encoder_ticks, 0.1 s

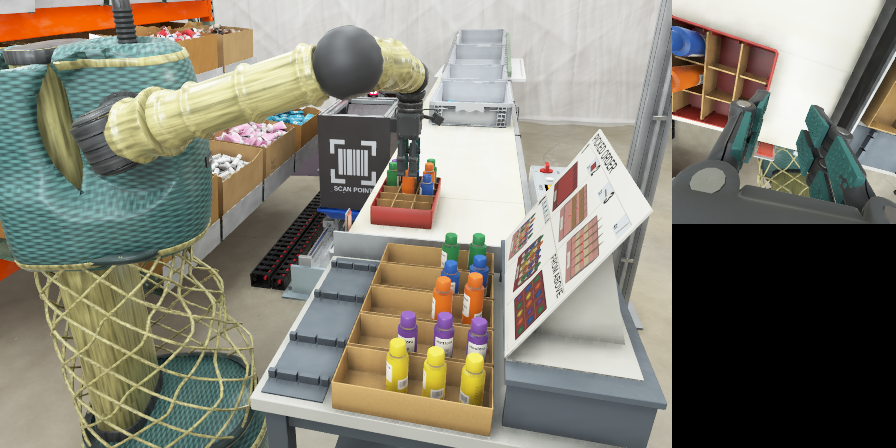R joints 110 22 73 100 -74 -77 89, 709 64 192, 0 1 -100, -27 -96 -1, 42. Torso joints 569. Base. Camera 522 -1269 631, -1 91 -41, 100 0 -2
3294,2293,2874,3184,1210,1171,3064,42,569,0,0,2048

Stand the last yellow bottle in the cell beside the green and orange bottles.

3303,2357,2863,3232,1204,1167,3047,42,569,0,0,2048
